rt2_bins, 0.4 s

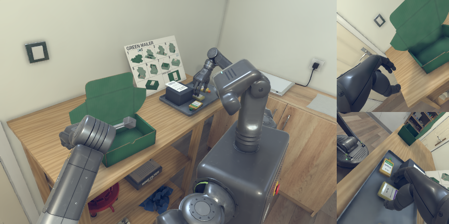R 462 -565 911, 0 -1 -100, 10 99 -1, 62, tips 15 8 124, 23 85 125, 6 86 125, -10 41 67, -21 39 60. L 441 241 1041, 21 -5 -98, -94 25 -21, 42, tips 15 -19 125, 23 -75 125, 6 -75 125, -10 -40 66, -22 -39 60. Base. Camera -9 509 1531, 44 -70 -56, -81 -58 9

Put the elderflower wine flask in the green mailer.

0 128 128 103 129 128 128 90 128 128 128 128 128 128 128 128 128 128 128 128 128 128 128 128 128 128 128 128 128 144 128 128 128 128 128 128 128 128 128 128 128 128 128 128 128 128 128 128
